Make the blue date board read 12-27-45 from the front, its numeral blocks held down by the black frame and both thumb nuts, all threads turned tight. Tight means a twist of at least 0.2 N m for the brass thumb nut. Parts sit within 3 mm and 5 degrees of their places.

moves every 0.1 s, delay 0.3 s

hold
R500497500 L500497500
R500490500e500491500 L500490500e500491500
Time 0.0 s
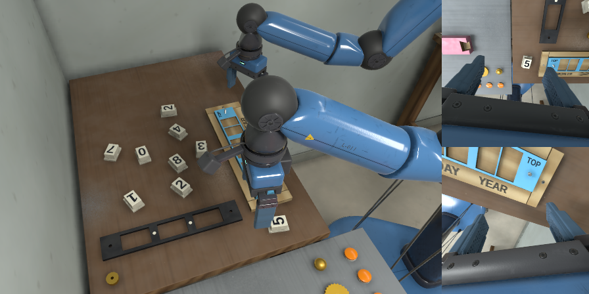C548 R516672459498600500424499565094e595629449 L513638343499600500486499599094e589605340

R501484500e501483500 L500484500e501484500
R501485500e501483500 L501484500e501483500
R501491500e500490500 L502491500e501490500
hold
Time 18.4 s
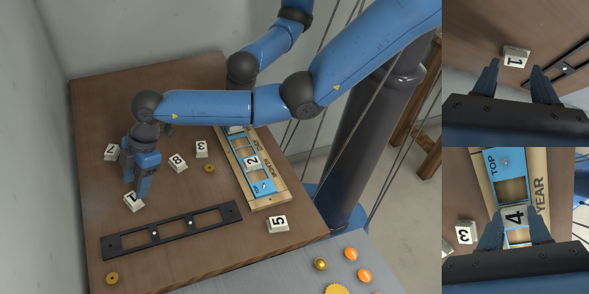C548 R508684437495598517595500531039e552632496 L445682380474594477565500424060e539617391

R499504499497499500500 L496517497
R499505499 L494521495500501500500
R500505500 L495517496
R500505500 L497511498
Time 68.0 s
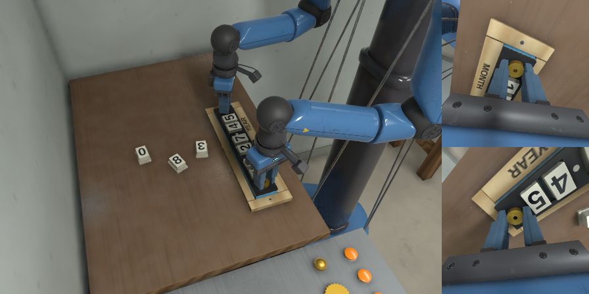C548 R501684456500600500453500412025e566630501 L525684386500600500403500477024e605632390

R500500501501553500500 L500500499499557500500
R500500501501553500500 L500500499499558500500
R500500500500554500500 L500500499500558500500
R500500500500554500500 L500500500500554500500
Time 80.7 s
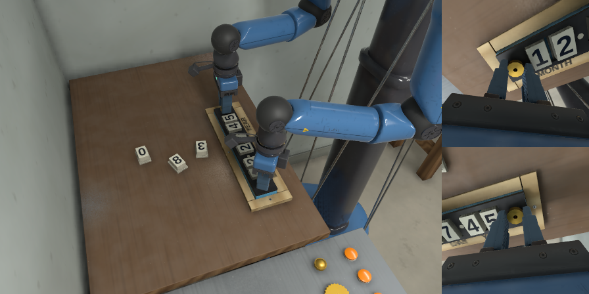C548 R501684456500600500485500599025e566630502 L525684386500600500540500592025e604632390

R500500500500556500500 L500500500500556500500
R500500500500557500500 L500500500500558500500
R500500500500558500500 L501500500500558500500
R500500500500558500500 L501500501500558500500
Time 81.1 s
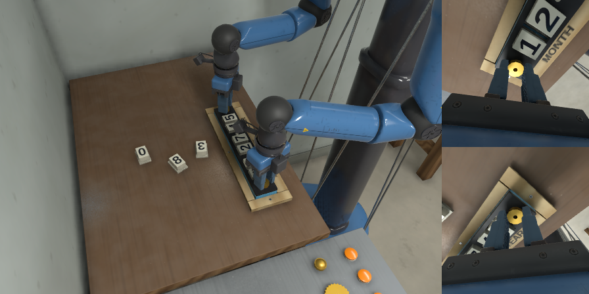C548 R501684456500600500556500583024e566630502 L525684386500600500591500541024e604632390

R500500500500558500500 L501500500500558500500
R500500500500558500500 L500500500500558500500
R500500500499558500500 L500500500500558500500
R500500500499557500500 L500500500500557500500
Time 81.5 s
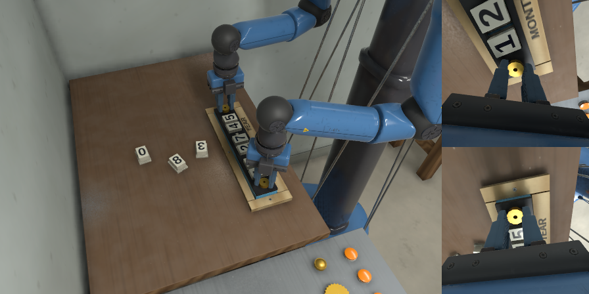C548 R501684456500600500600500509024e566630502 L525684386500600500589500455024e605632390

R500500500500557500500 L500500500500557500500
R500500500500558500500 L500500500500558500500
R500500500500558500500 L500500500500558500500
R500500500500558500500 L500500499500558500500
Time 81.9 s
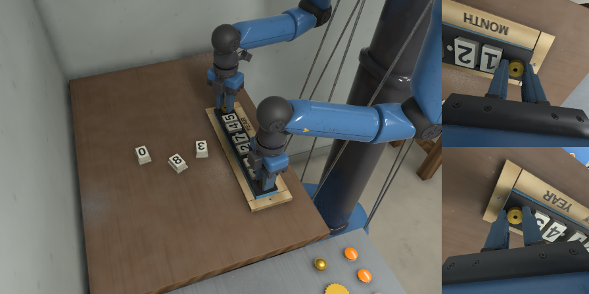C548 R501684456500600500562500421024e567630502 L525684386500600500511500401024e604632390

R500500500500558500500 L500500499500558500500
R500500500500557500500 L500500499500557500500
R499500500500557500500 L500500499499557500500
R499500500500558500500 L500500499499558500500
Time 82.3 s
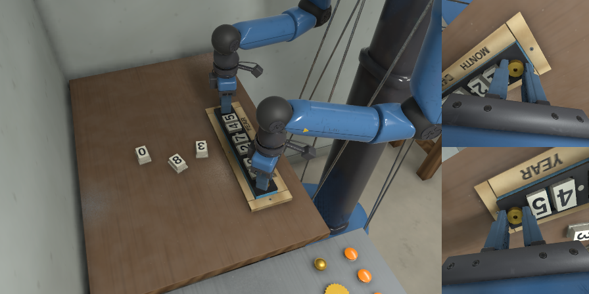C548 R501684456500600500488500401024e566630502 L525684386500600500437500422024e604632390

R500500500500558500500 L500500499500558500500
R500500500500558500500 L500500499500558500500
R500500501500558500500 L500500499500558500500
R500500501500558500500 L500500499500557501500
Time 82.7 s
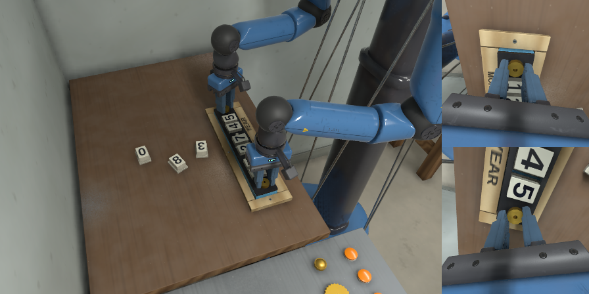C548 R501684455500600500416500446024e566630502 L525684386500600500400500499024e604632390

R500500501500558500500 L500500500500557501500
R500500501500558500500 L500500500499558500500
R500500501500544500500 L500500500499545500500
R500500501501520500500 L500500500500521500500
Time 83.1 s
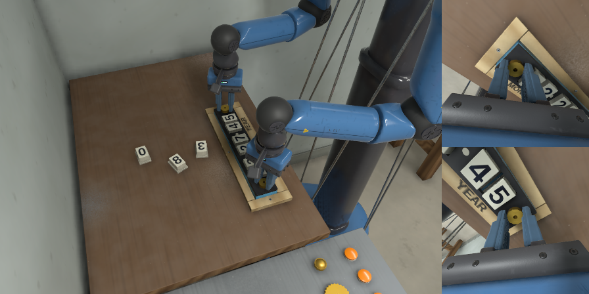C548 R501684455500600500405500532024e566630502 L525684386500600500436500577024e605632390

R500500501501505500500
hold
hold
R500500501500500500510 L500500500500500500510
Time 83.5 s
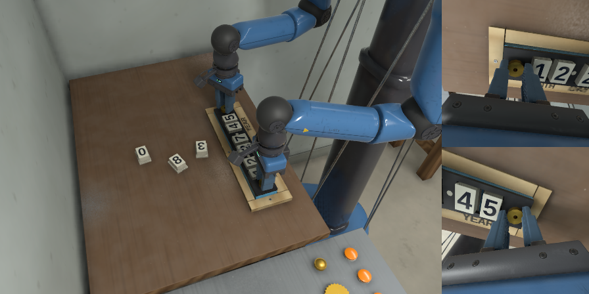C548 R501684455500600500426500567024e566630502 L525684386500600500473500596024e604632390

R500500501500500500509 L500500500500500500509
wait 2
R500500500
hold
R500500500500487500500 L500499500500487500500
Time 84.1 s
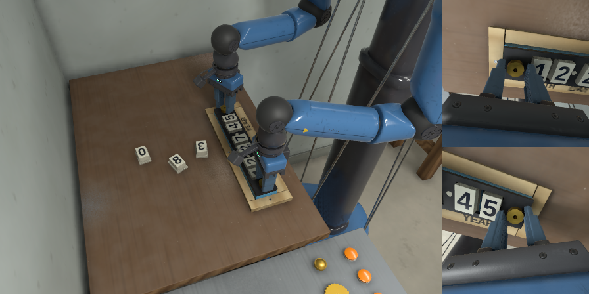C548 R501684456500600500426500567033e566630502 L525684386500600500473500596034e604632390

R500500500500464500500 L500499500500464500500
R500500500500449500500 L500500500500448500500
R500499500500445500500 L500500500500444500500
R500499500500445500500 L500500500500444500500
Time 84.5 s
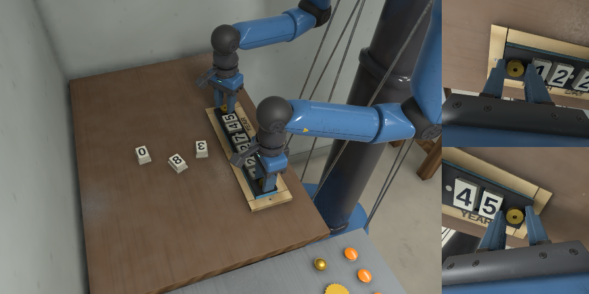C548 R501684456500600500411500546033e566630502 L525684386500600500449500586033e604632390

R500500500500445500500 L500500500500443500500
R500500500500444500500 L500500500500443500500
R500500500500444500500 L501499500500443500500
R500500500500445500500 L501499500500444500500
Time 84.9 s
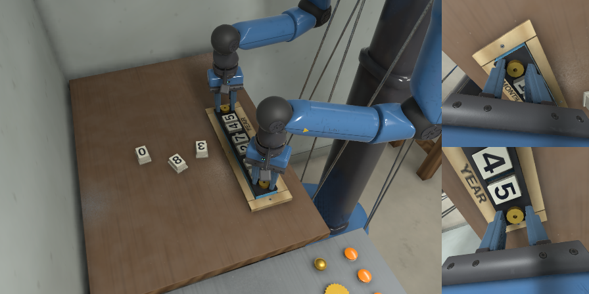C548 R501684456500600500407500464033e566630502 L525684386500600500401500516033e604632390

R501500500500445500500 L500500500500444500500
R501499500500444500500 L500500500500443500500
R500499500500444500500 L500500500500444500500
R500500500500445500500 L500500500500444500500
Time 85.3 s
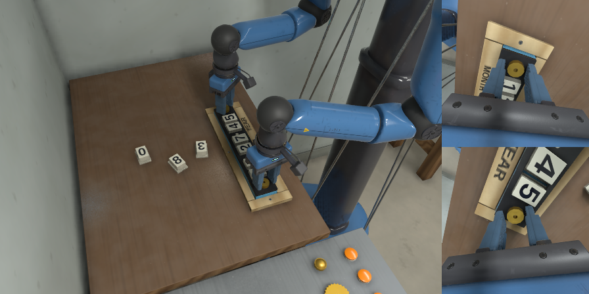C548 R501684456500600500467500406033e567630502 L525684386500600500424500435033e605632390

R500500500500445500500 L500500500500443500500
R500500500501444500500 L500499500500443500500
R500500500501445500500 L500499500500444500500
R500500500500445500500 L500500500500444500500
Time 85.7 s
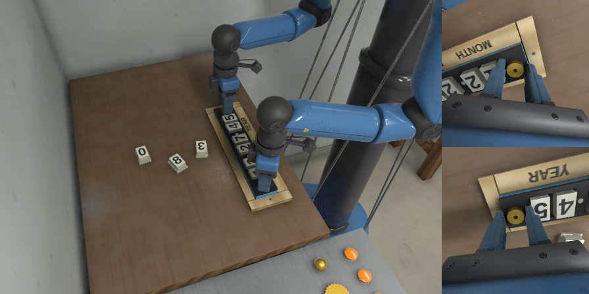C548 R501684456500600500550500413033e567630502 L525684386500600500501500400033e605632390

R500499500500444500500 L500500500501444500500
R500499500500444500500 L500500500500443501500
R500500500500445500500 L500500500500443500500
R500500500500445500500 L500500500500443500500
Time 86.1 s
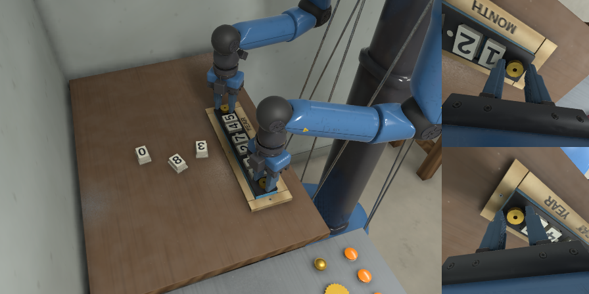C548 R501684456500600500598500481033e566630502 L525684386500600500577500436033e604632390

R500500500500444500500 L500499500500443500500
R500500500500457500500 L500499500500444500500
R500500500500480500500 L500500500500444500500
L500500500500456500500
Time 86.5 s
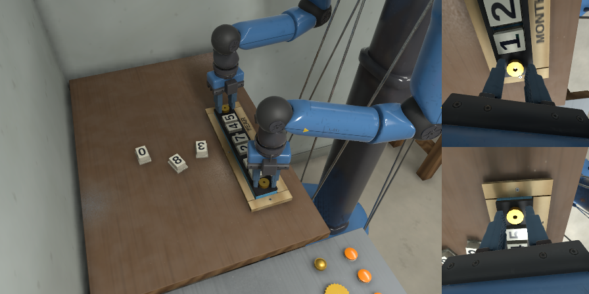C548 R501684456500600500579500561033e566630502 L525684386500600500598500519033e604632390

L500500500500480500500
hold
L500500500500500501500
hold
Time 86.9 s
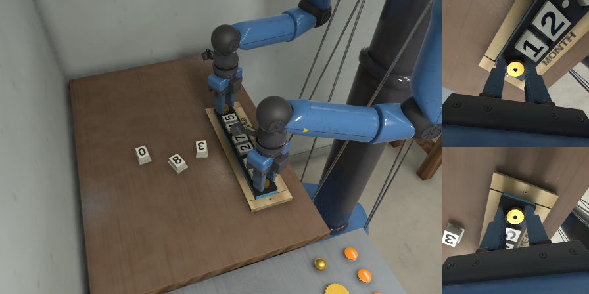C548 R501684456500600500567500574033e566630502 L525684386500600500570500572033e604632390

L500500501500500500500
hold
L500499500
R500499500500500500480 L500499500500500500480
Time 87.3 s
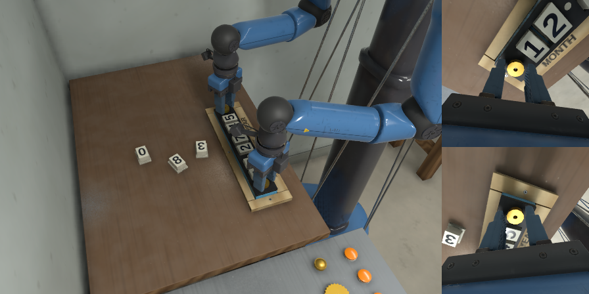C548 R501684456500600500567500574033e566630502 L525684386500600500570500572033e605632390

hold
hold
R500500500
hold
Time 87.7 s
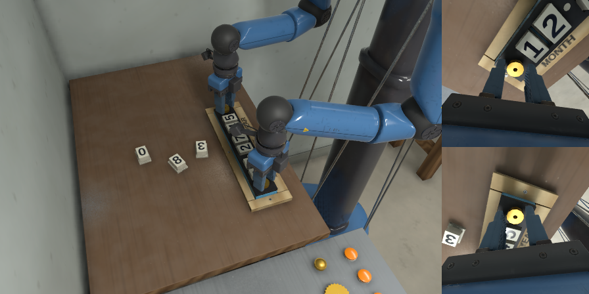C548 R501684456500600500567500574033e566630502 L525684386500600500569500572033e605632390

hold
R500500500500512500500 L500500500500513500500
R500500500500534500500 L500500500500536500500
R500500500500549500500 L501500500500552500500
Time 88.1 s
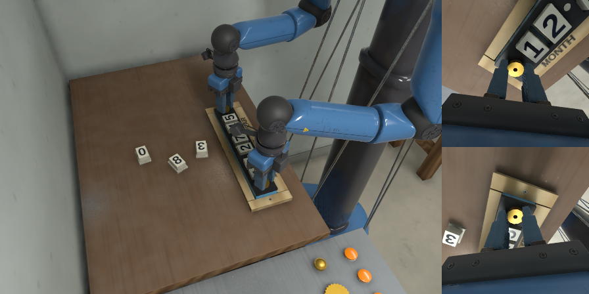C548 R501684456500600500567500574024e566630502 L525684386500600500569500572026e605632390

R500500500500554500500 L501500499500556500500
R500500500500555500500 L500500499500557500500
R500500500500554500500 L500500499500557500500
R500500500500554500500 L500500499499557500500
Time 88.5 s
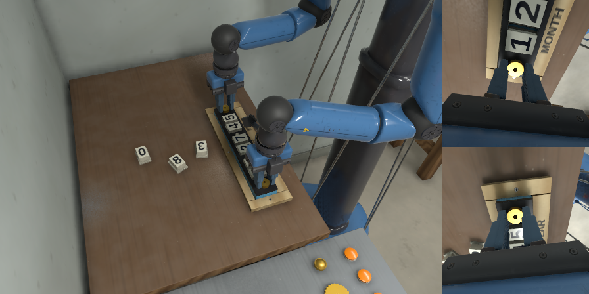C548 R501684456500600500598500517024e566630502 L525684386500600500599500511026e605632390

R500500500500554500500 L500500499499557500500
R500500500500554500500 L500500499500557500500
R500500500500554500500 L500500499500557500500
R500500500500554500500 L500500499500557500500
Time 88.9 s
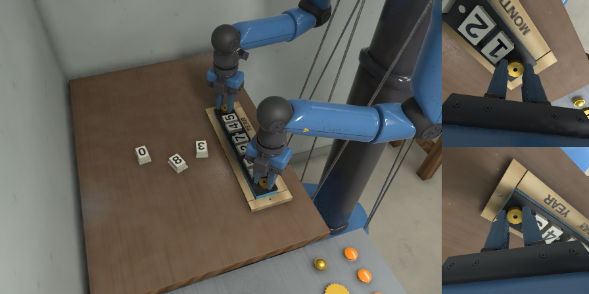C548 R501684456500600500579500439024e566630502 L525684386500600500572500430026e605632390

R500500500500554500500 L500500499500557500500
R499500500500552500500 L500500499500557500500
R499500500500546500500 L500500499500557500500
R500500500500542500500 L500500499499553500500
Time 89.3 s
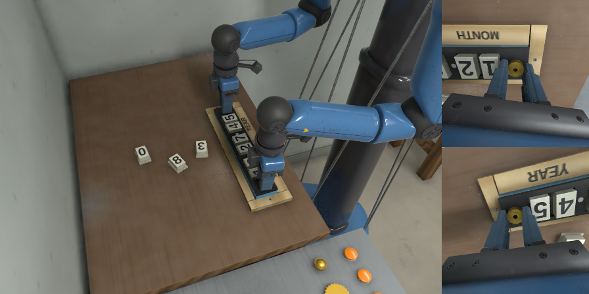C548 R501684456500600500508500400024e566630502 L525684386500600500492500400026e604632390

R500500500500541500500 L500500500499547500500
R500500500500541500500 L500500500500543500500
R500500500500541500500 L500500500500541500500
R500500500500532500500 L500500500500541500500
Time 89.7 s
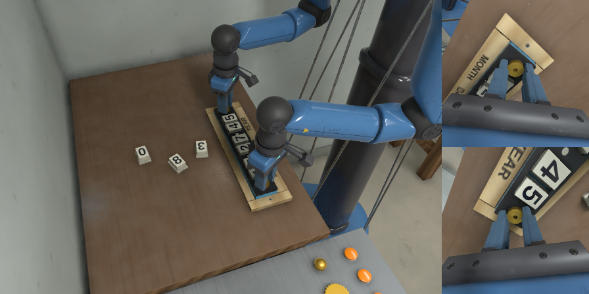C548 R501684456500600500444500417024e566630502 L525684386500600500423500437026e604632390

R500500500500516500500 L500500500500541500500
L500500500500531500500
L500500500500515500500
hold
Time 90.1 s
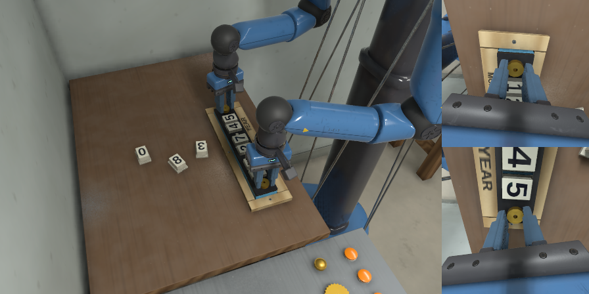C548 R501684456500600500414500449026e566630501 L525684386500600500400500500024e604632390

hold
R500500500500512500500 L500500500500512500500
R500500500500523500500 L500500500500524500500
R500500500500527500500 L500500500500528500500
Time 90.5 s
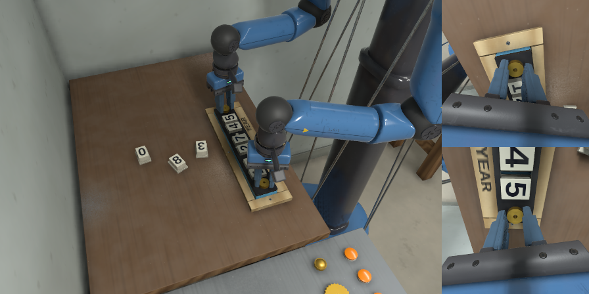C548 R501684456500600500414500449026e566630501 L525684386500600500400500507024e604632390

R500500500500525500500 L500500500500526500500
R500500500500515500500 L500500500500516500500
hold
L500500500500501500500
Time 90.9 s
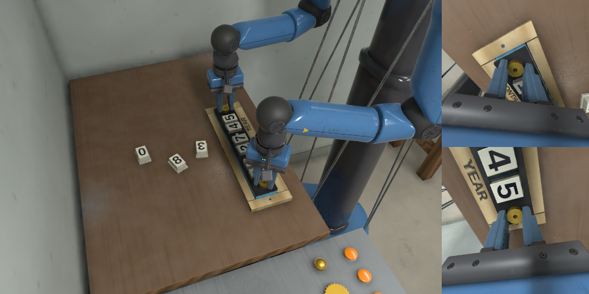C548 R501684456500600500401500484025e566630501 L525684386500600500410500543026e604632390

hold
L500500500500502500500
L500500500500512500500
L500500500500522500500
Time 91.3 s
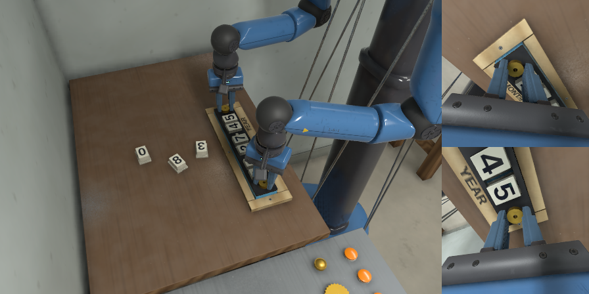C548 R501684456500600500401500488025e566630502 L525684386500600500412500547026e604632390

L501500500500526500500
L500500500500525500500
L500500500500515500500
L500500500500506500500
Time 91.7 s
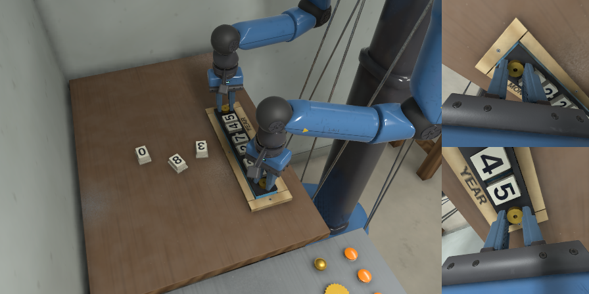C548 R501684456500600500401500488025e566630502 L525684386500600500428500570025e604632390

hold
hold
R499500500500501500520 L501500500500501500520
hold
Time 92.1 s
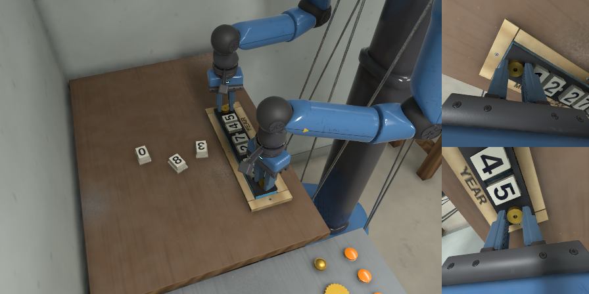C548 R501684456500600500401500488025e566630502 L525684386500600500438500578025e604632390

hold
hold
hold
hold
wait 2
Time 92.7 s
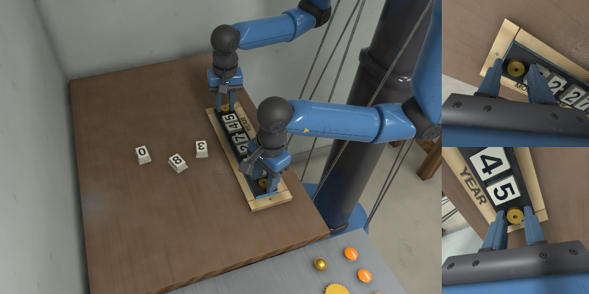C548 R501684456500600500401500489043e566630501 L525684386500600500438500579045e605632390

R501491502500501502500 L501491499500499501500
R501475506499503504500 L504475496499498504500
R500463514496507508500 L511463491498495508500
R500458525493511513500 L518459484498491514500
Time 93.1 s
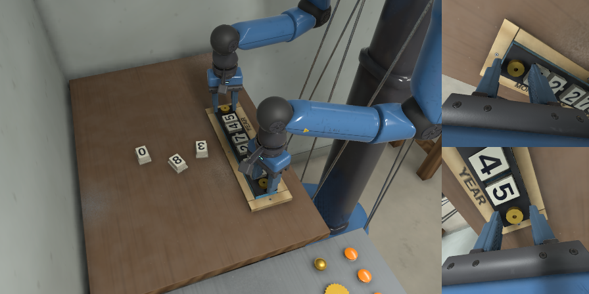C548 R501683456499600500401499490045e567630502 L525683386499600500438499579045e605632390

R501462529492513515500 L521462481497490517500
R501471526493512514500 L520471483497491516500
R500482517495508510500 L514482488499494510500
R498492507 L505493495500497504500
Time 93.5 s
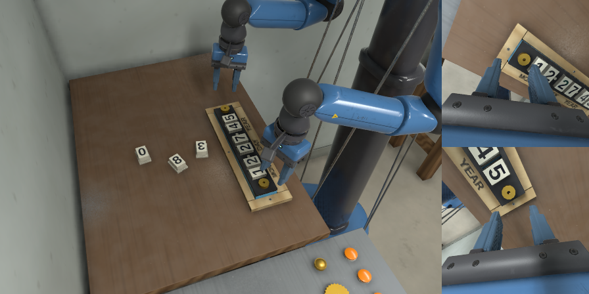C548 R501666465482598492402482505045e581625506 L531666380480598496431489571045e619628394

R497499501 L498499498
hold
hold
L501500501
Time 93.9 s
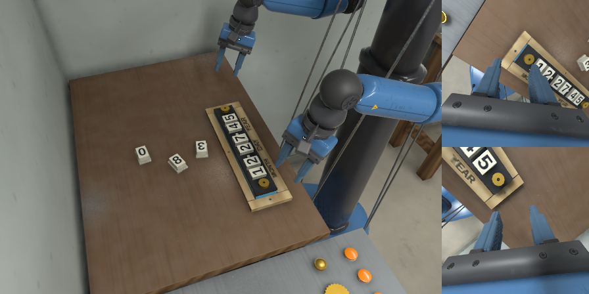C548 R501661470473596489404474513045e589621505 L535661377471596494428483567045e627625398

hold
R503499501
hold
hold
